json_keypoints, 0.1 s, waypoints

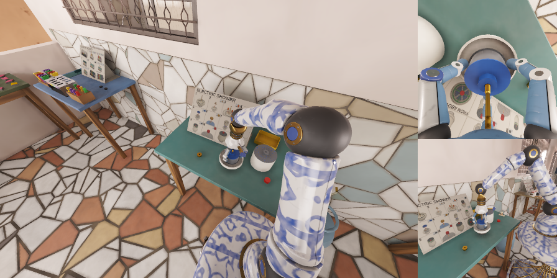R 467 203 912, -1 0 -100, -9 100 0, 77, tips 0 -47 147, 41 23 147, -40 23 147. Base. Camera 14 177 1527, 63 22 -75, 33 -94 0
{"arm": {"points": [467.6, 202.1, 1032.2, 471.3, 154.1, 912.0, 462.8, 250.9, 912.4], "thumb": [0.0, -47.1, 146.7], "index": [40.7, 23.3, 146.8], "middle": [-39.7, 22.7, 146.5]}, "base": [0.0, 0.0, 0.000]}

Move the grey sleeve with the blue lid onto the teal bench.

{"arm": {"points": [467.5, 202.1, 1031.3, 470.3, 164.0, 911.1, 463.5, 240.9, 911.4], "thumb": [0.0, -31.2, 143.9], "index": [20.6, 11.8, 142.0], "middle": [-20.7, 11.4, 141.7]}, "base": [0.2, -0.1, 0.000]}
